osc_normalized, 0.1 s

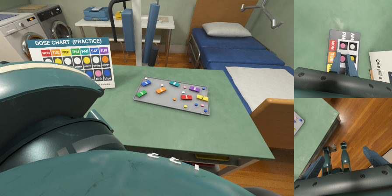R 375 -180 345, 0 0 -100, 0 -100 0, 110. L -47 775 44, -20 37 -91, 87 49 0, 15. Base. Head 45 47. Camera 86 56 500, 48 48 -73, 71 -71 0

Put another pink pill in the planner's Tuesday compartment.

[0.000, 0.000, 0.000, 0.000, 0.000, 0.000, -1.00, -0.002, 0.000, -0.008, 0.007, 0.000, -0.006, 0.55, 0.000, 0.000, 0.000, 0.000, 0.000]
